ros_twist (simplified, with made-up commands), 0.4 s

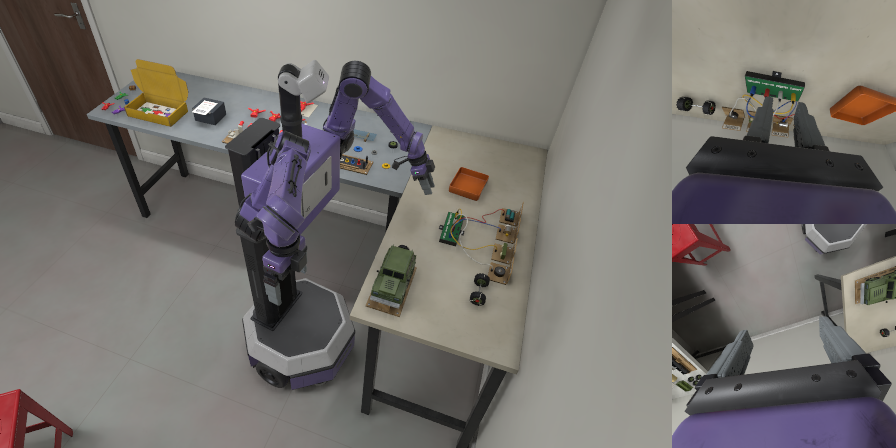R 354 -476 1262, 0 0 -100, 0 100 0, 94. L 406 353 947, 42 7 -90, -16 99 0, 32. Base. Camera 785 -1008 2134, -35 61 -71, 87 50 0

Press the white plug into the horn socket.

finished: true
